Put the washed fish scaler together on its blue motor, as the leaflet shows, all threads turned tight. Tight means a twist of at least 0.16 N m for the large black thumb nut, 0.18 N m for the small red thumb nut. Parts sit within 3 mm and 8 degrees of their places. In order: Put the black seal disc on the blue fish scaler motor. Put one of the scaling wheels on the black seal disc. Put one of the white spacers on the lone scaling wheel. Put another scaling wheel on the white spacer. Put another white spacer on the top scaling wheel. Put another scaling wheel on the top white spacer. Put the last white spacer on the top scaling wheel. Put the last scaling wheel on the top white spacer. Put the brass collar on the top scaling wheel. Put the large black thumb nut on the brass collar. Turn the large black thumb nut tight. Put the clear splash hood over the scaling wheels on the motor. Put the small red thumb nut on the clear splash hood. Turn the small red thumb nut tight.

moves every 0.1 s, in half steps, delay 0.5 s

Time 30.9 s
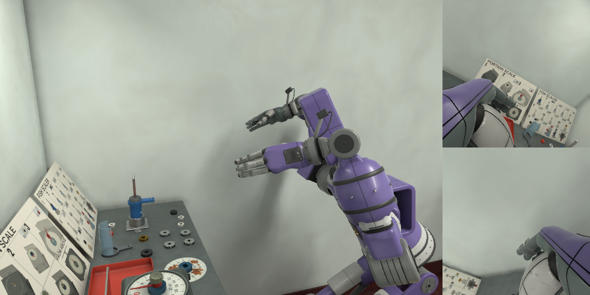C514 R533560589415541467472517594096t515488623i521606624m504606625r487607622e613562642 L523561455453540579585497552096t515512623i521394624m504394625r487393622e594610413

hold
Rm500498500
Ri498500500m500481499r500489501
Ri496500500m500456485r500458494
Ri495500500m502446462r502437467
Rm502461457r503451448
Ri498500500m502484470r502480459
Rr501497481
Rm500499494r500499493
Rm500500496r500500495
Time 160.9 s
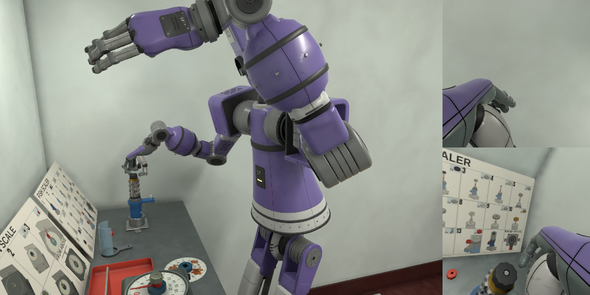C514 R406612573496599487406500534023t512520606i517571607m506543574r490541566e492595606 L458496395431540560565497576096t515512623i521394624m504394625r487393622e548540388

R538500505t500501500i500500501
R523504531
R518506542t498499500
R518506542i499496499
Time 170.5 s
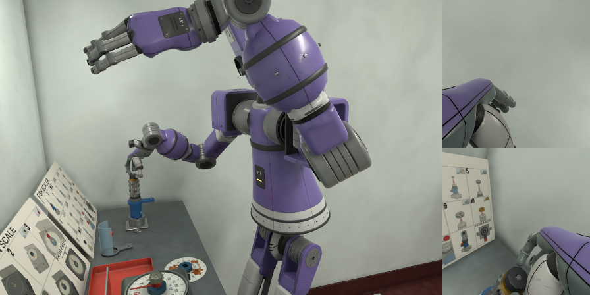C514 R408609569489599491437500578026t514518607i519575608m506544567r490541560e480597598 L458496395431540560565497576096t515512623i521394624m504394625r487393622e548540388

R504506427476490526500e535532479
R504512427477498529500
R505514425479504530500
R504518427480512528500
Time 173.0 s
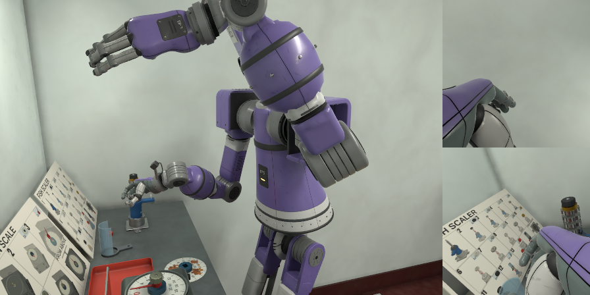C514 R416614519429559461452500588026t516518607i516575608m506543574r490540566e509621565 L459496403434540563568497573096t515512623i521394624m504394625r487393622e550540392

hold
hold
hold
R491518500t499496502i499504502
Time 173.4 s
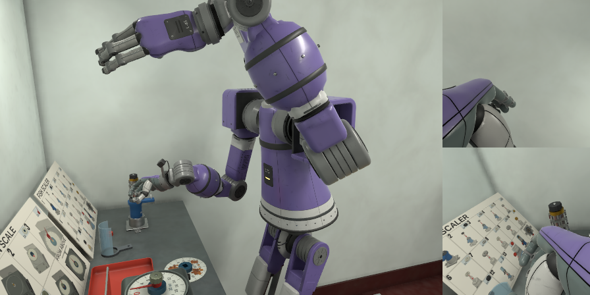C514 R416615520429559461452500588026t516518607i516575608m506543574r490540566e509621565 L458497403434540564568497573096t515512623i521394624m504394625r487393622e550540392

R481534502t499491509i499510510
R471550504499498502500t499488515i499515517
R464560505t501487514i500514513
R462566506499498502500t500490508e492496512
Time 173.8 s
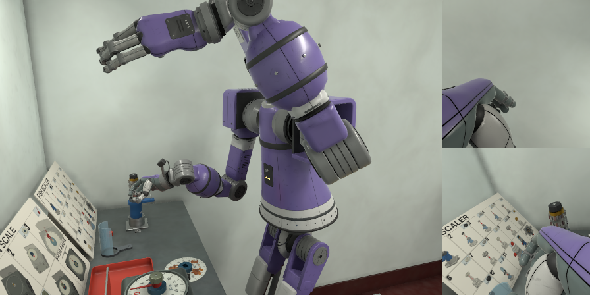C514 R417614520429559461452500588026t516518607i516575608m506543574r490540566e510621565 L460496403434540564568497573096t515512623i521394624m504394625r487393622e550540392

R464566505t500495503i500502501e489496510
R477552502t501498501
R488540501t500499500 L500500500
R496520500t499499500
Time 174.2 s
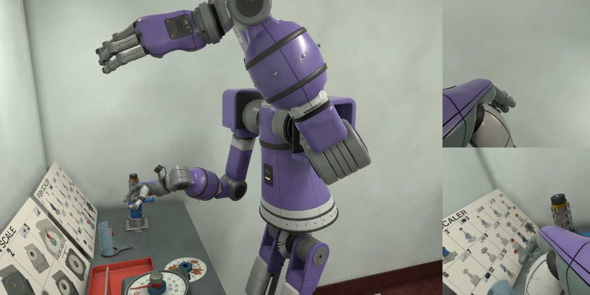C514 R412623520429558461452500588045t516507619i515590623m506543574r490540566e510621567 L460496403434540564568497573096t515512623i521394624m504394625r487393622e550540392

hold
Rt499500500
hold
R498502499
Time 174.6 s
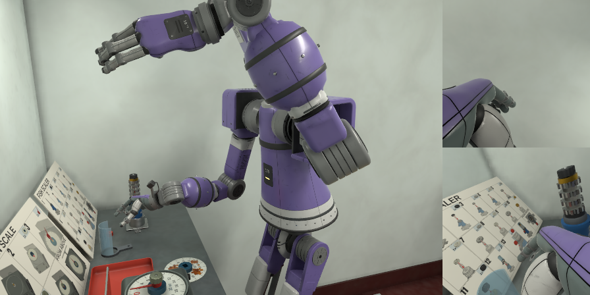C514 R406635521429557460451500587054t516500625i515594625m506543574r490540566e508620567 L459496403434540563568497573096t515512623i521394624m504394625r487393622e550540392

R486510491
R472518484
R463522480
R463518480
R472510484
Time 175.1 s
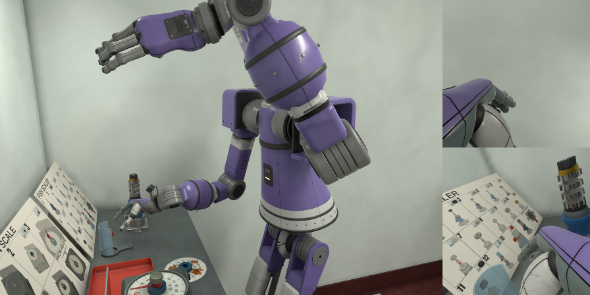C514 R406637521429558460451500587055t515499625i515594625m506543574r490540566e508620567 L460496403434540564568497573096t515512623i521394624m504394625r487393622e550540392

R483504489
R491502496
R496500498
hold
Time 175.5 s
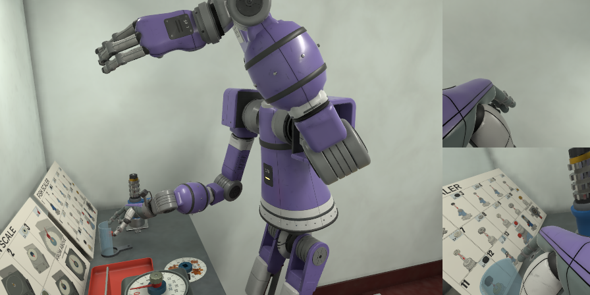C514 R399641517429558460451500587055t515499625i515594625m506543574r490540566e503620562 L459496403434540563568497573096t515512623i521394624m504394625r487393622e550540392

hold
Rt500504500i500494498
hold
Rt500504499i500493493
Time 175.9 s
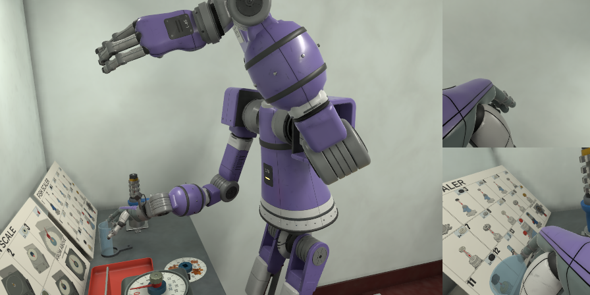C514 R396642516429558460451500587055t515499625i515594625m506543574r490540566e501619560 L460496403434540564568497573096t515512623i521394624m504394625r487393622e550540392

Rt500504496i500495492
Rt500505493i500496492
Rt500504493i500496492
Rt500503497i500498498
Rt501506503i501494500m500500499r500500499
Rt501513503i502488500m500500497r500500497
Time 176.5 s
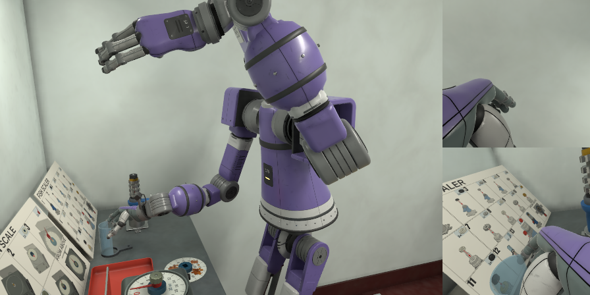C514 R396642516429558460451500587045t515504624i515585620m506543574r490540566e501619560 L460496403434540564568497573096t515512623i521394624m504394625r487393622e550540392

Rt501519501i502484498
Rt501520499m500500497r500500497
Rt501520497i501485496m500500497r500500497
Rm500500497
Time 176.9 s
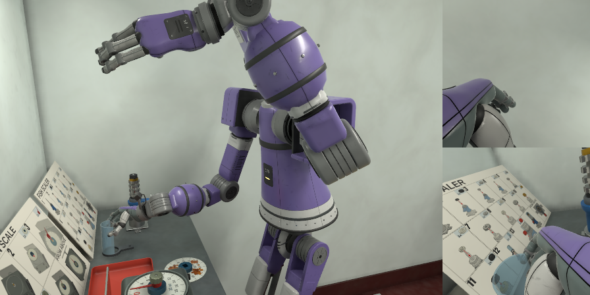C514 R396642516429558460451500587041t515507618i515583613m506543574r490540566e501619560 L460496403434540564568497573096t515512623i521394624m504394625r487393622e550540392

Rt502519497m500500497r500500497
Rt502519497m500500497
R502494501m500500497r500501497e496498509
R506480501
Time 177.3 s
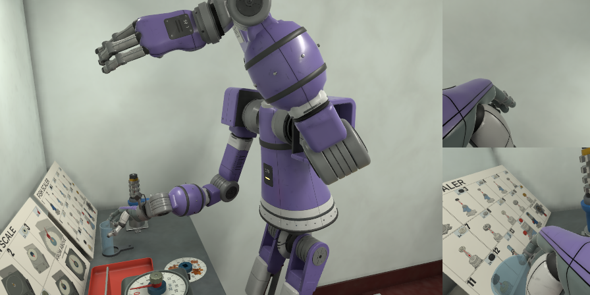C514 R396642516429558460451500587039t515509621i515581614m506543570r490540562e501619560 L460496403434540564568497573096t515512623i521394624m504394625r487393622e550540392

R513454506m500501498r500501498
R523424511
R528402516500504500500e504500511
R529396518m500501499r500501499e495498506
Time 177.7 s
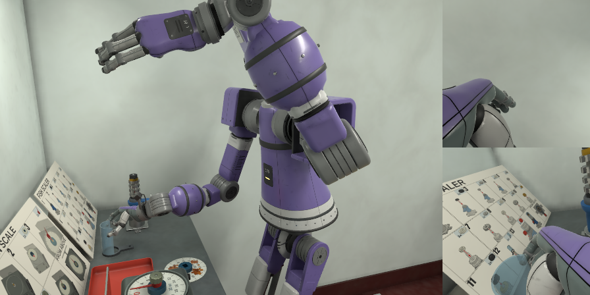C514 R396641516429558460451500587039t515509620i515581613m507544566r490541558e501619560 L460496403434540564568497573096t515512623i521394624m504394625r487393622e550540392

R527398522500506500500e490498502
R527398526500506500500e485496499
R522400533499506502500e479492498
R521400539499506502500e472490498
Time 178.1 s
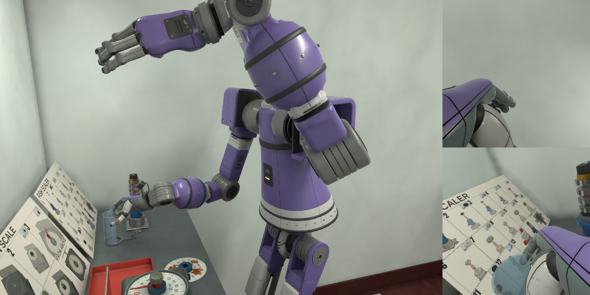C514 R402624518428557461452500588039t515509620i515581613m506545564r490542556e502619563 L460496403434540564568497573096t515512623i521394624m504394625r487393622e550540392

R519402549498508499500e465488499
R515408556498508499500e459484502
R511418565499508502500e460482514
R505428576500506500500
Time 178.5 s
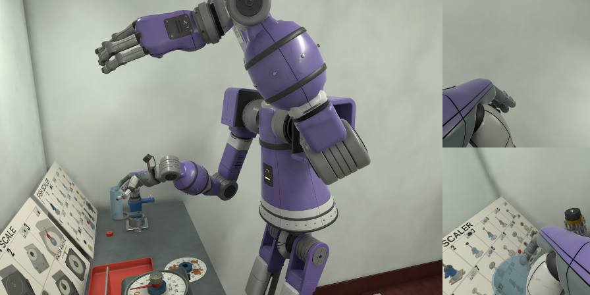C514 R406605524427557463455500589040t515509620i515581613m506545563r490543556e499618563 L460496403434540564568497573096t515512623i521394624m504394625r487393622e550540392

R498442588500506500500
R491460596499506502500
R489486601e510492554
R485510604500504500500e533500560
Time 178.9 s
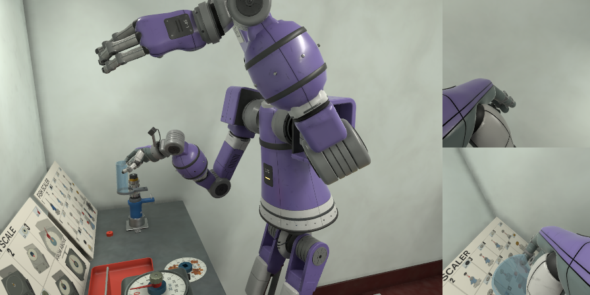C514 R410585536424556467460501592040t515509620i515581613m506545563r490543556e491615564 L460496403434540564568497573096t515512623i521394624m504394625r487393622e550540392

R489524583e541506544
R493526550e539508525
R498522521e525508512
R499510506
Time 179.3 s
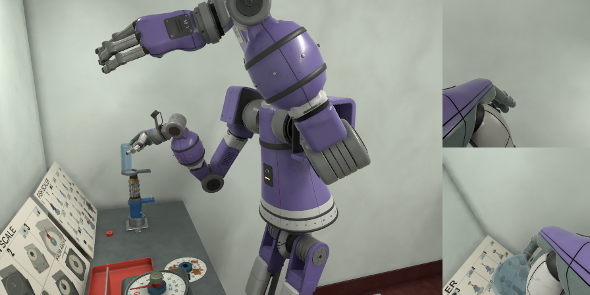C514 R408577556423556469463502593040t515509620i515581613m506545563r490543556e489613573 L460496403434540564568497573096t515512623i521394624m504394625r487393622e550540392

hold
hold
Rt500518498
R499504502501502498500
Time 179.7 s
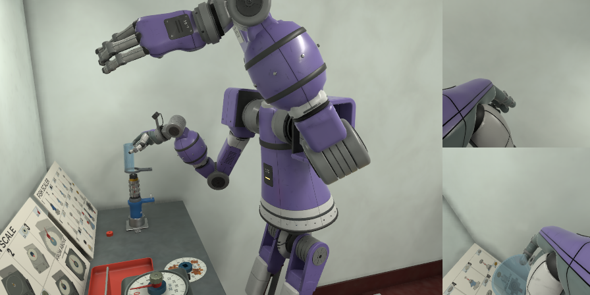C514 R407582569423556469464502593040t515509620i515581613m506545563r490543556e496614580 L460496403434540564568497573096t515512623i521394624m504394625r487393622e550540392

R495510502502504492500
R495516502502504492500
R497520501
R500532500501500498500
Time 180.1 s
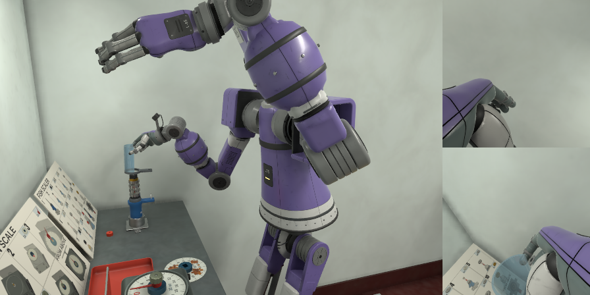C514 R407582569423556470465502593040t515509620i515581613m506545563r490543556e496614580 L460496403434540564568497573096t515512623i521394624m504394625r487393622e550540392

R500544500
R500556500e544514501
R500562500e548512501
R500558500e542510500
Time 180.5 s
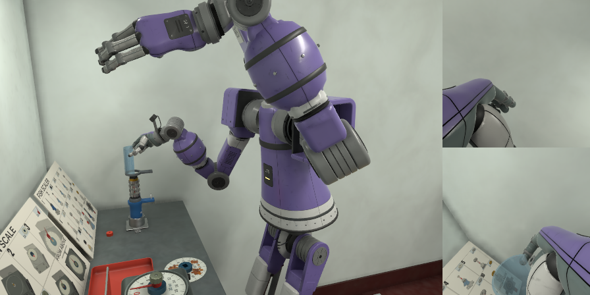C514 R406586569425559472467502594040t514509620i515581613m506545563r490543556e496614579 L459496403434540564568497573096t515512623i521394624m504394625r487393622e550540392

R500544500e532508498
R502528501e519504498
R500510500e509502500
R500502500e502500501
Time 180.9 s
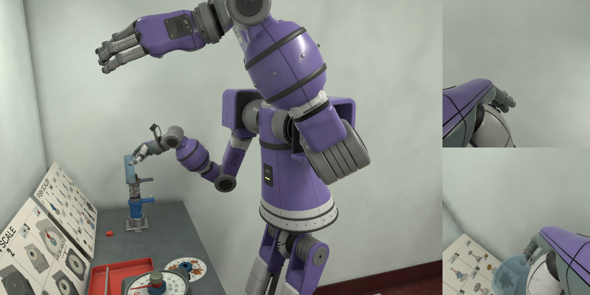C514 R406597569425560472466502594040t514509620i515581613m506545563r490543556e505617579 L460496403434540564568497573096t515512623i521394624m504394625r487393622e550540392

Rt502519498
hold
R500506500498502499500
R498518499
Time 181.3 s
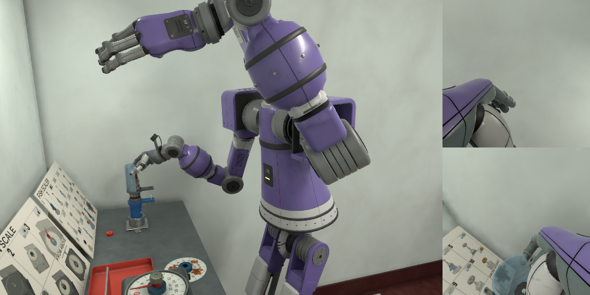C514 R406603569425560472466502594040t514509620i515581613m506545563r490543556e509618579 L460496403434540564568497573096t515512623i521394624m504394625r487393622e550540392

R498522499498502499500
R500520500
R500512500
hold
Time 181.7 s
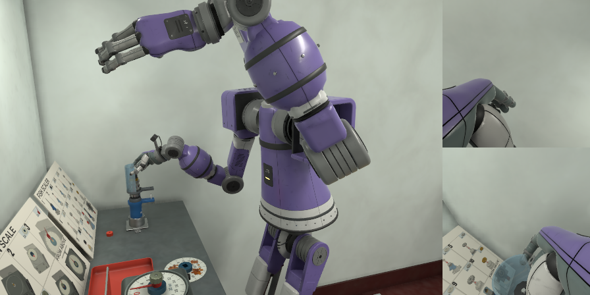C514 R406604569425560472467503594040t514509620i515581613m506545563r490543556e510618579 L460496403434540564568497573096t515512623i521394624m504394625r487393622e550540392

hold
hold
hold
hold
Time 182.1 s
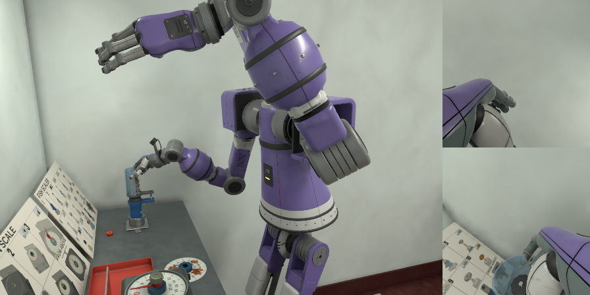C514 R406608569425560472468503595040t514509620i515581613m506545563r490543556e512619577 L460496403434540564568497573096t515512623i521394624m504394625r487393622e550540392

R500504500
R500508500
R500508500
R500508500
R500510500
R500512500
R500512500
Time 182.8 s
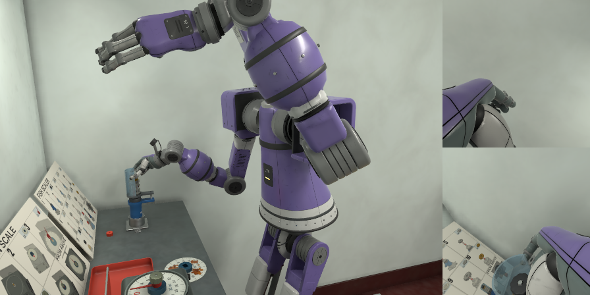C514 R406609569425560472468503595040t514509620i515581613m506545563r490543556e512619577 L460496403434540564568497573096t515512623i521394624m504394625r487393622e550540392

R500510500
R502510501
R502510501
R500508500
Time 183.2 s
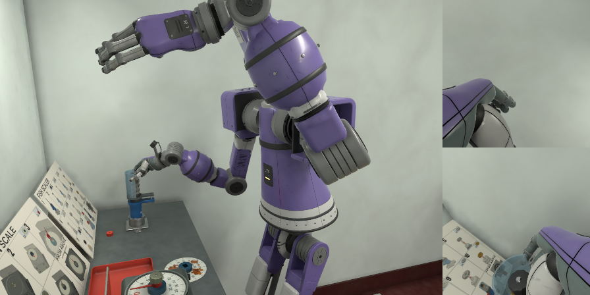C514 R406611569425560472468504595040t514509620i515581613m506545563r490543556e513619577 L460496403434540564568497573096t515512623i521394624m504394625r487393622e550540392

Rt503519497i502486497
R500502500
hold
hold
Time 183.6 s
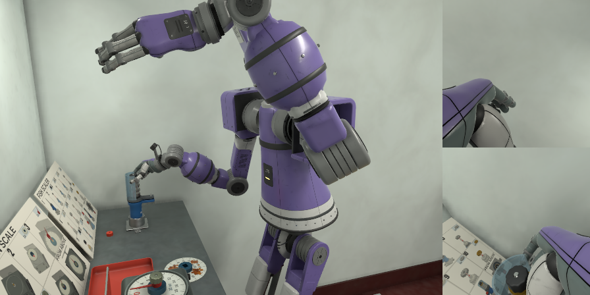C514 R406613569425560472468503595040t514509620i515581613m506545563r490543556e515619577 L460496403434540564568497573096t515512623i521394624m504394625r487393622e550540392

Rt501509499i501493499
R500500500t499500500i500499500
R500498500t500499502i500501502
Rt500500503i500501503
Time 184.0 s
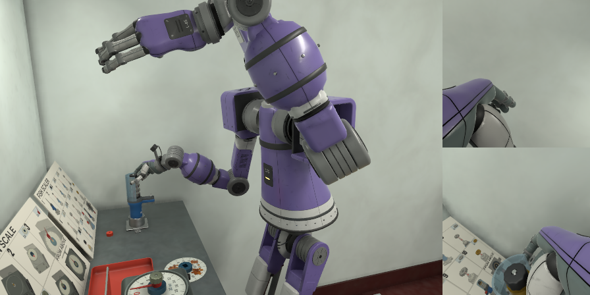C514 R406614569425560472468503595040t516509619i515581613m506545563r490543556e515619577 L460496403434540564568497573096t515512623i521394624m504394625r487393622e550540392

Rt500499505i500502505
R500500500t495499504i500502505
R510502507t498493503i500509509m500499504r500499504e512498512
R523508516t501494501i500509507m500500506r500498506e529498518
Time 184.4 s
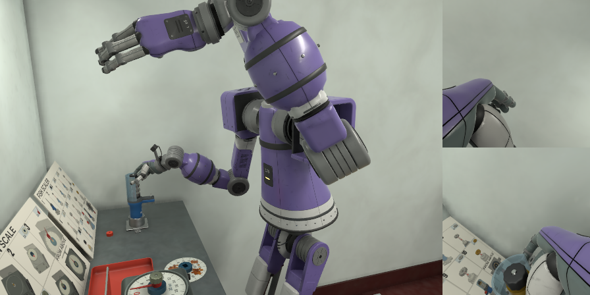C514 R406614569425560472468503595042t515507620i515582614m506545563r490543556e515619577 L460496403434540564568497573096t515512623i521394624m504394625r487393622e550540392

R550514529502504496500t504496499m500500506r500498508e553498519
R577518533505508494500t501499499m500500506e575496514
R591518519509510491500t500499499m500499505r500500504e576490517
R590518493511514486500r500500502e559492511
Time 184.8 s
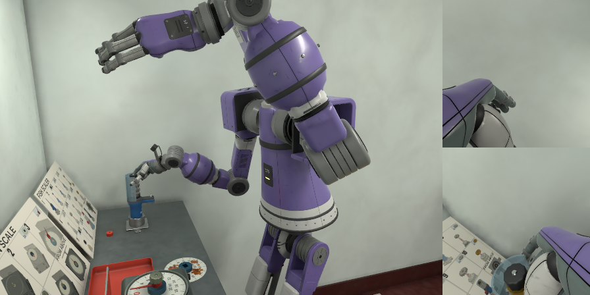C514 R407614570425560472468503595048t512503625i515588622m506545564r490542556e516619577 L459496403434540564568497573096t515512623i521394624m504394625r487393622e550540392

R566516452511516483500m500499502e511502492
R539512419511516483500e466514466
R507510403512514484500e434524435
R480510399512512484500e417522411
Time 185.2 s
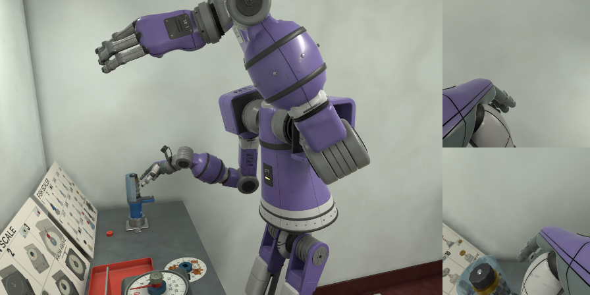C514 R421617575426564478472501596055t515500624i515594626m506544572r490540565e530618581 L460496403434540564568497573096t515512623i521394624m504394625r487393622e550540392

R457512401511508483500e409512407
R443514410508504484500e414500416
R432522425506498487500e422494431
R421528438503494488500e429488445
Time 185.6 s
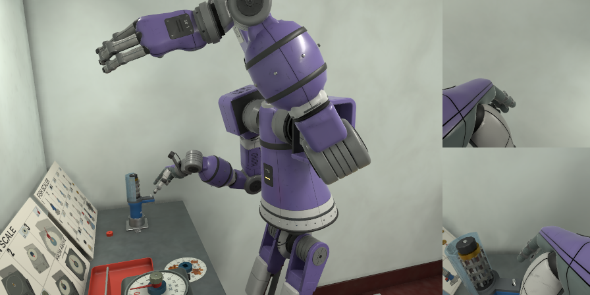C514 R430621559434574493484495599055t515499624i515594626m506543574r490540566e526620575 L459496403434540564568497573096t515512623i521394624m504394625r487393622e550540392

R414534456498492490500e435484464
R409538472495488491500e437480483
R414548489495484493500e438478519
R416554504494484495500e441476536
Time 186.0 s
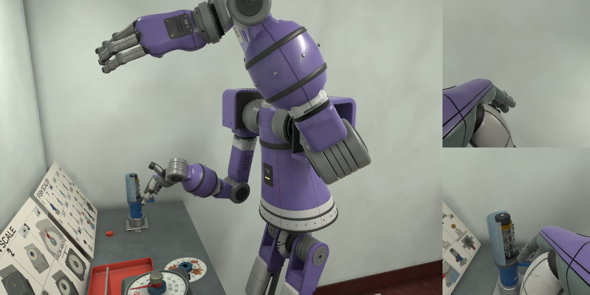C514 R418625542442581500486490598055t515499624i515594626m506543574r490540566e508621557 L459496403434540563568497573096t515512623i521394624m504394625r487393622e550540392

R422564518491484496500e455480534
R432574530491484496500e471486528
R451578541493488497500
R464578547494490499500
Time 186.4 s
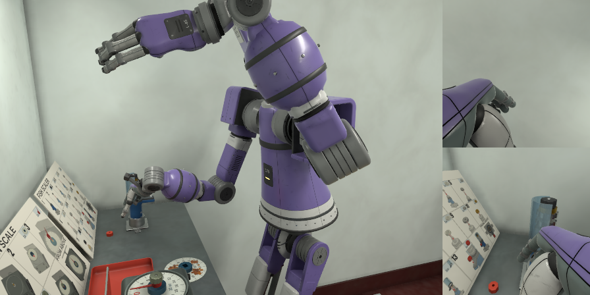C514 R400634536447585493477493597055t515499624i515594626m506543574r490540566e494617553 L460496403434540563568497573096t515512623i521394624m504394625r487393622e550540392

R479562543496494500500
R490544535
R495524520
hold
